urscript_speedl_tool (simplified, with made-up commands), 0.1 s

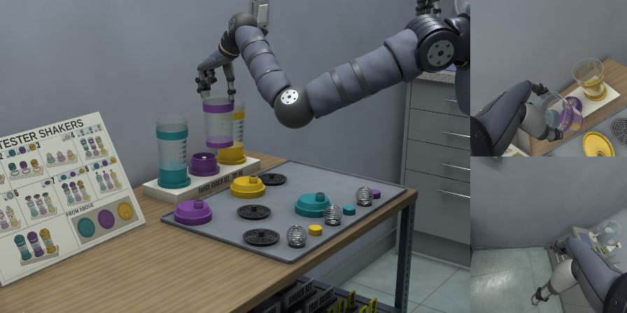R 568 289 2206, 0 100 0, -22 0 98, 96, tips 15 -12 123, 21 106 124, 4 106 125, -13 107 122, -28 104 102. L -46 472 1961, 2 100 -1, 76 -2 -65, 79, tips 15 -1 125, 24 -95 126, 6 -94 125, -11 -43 56, -22 -42 51. Base. Camera 738, 0 31 95, 100 0 0

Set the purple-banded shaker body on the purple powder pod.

right: speedl(in_tool([0.000, 0.000, 0.000, 0.00, 0.00, 0.00]), a=5)
right: rq_move(0)
right: set_thumb([0.000, 0.000, 0.000])
right: set_index([0.000, 0.000, 0.000])
right: set_middle([0.000, 0.000, 0.000])
right: set_ring([0.000, 0.000, 0.000])
right: set_little([0.000, 0.000, 0.000])
left: speedl(in_tool([0.052, -0.174, -0.032, -0.01, -0.02, -0.69]), a=5)
left: rq_move(85)
left: set_thumb([0.000, 0.000, 0.000])
left: set_index([0.000, 0.000, 0.000])
left: set_middle([0.000, 0.000, 0.000])
left: set_ring([0.000, 0.000, 0.000])
left: set_little([0.000, 0.000, 0.000])
set_base([0.000, 0.000, 0.00])
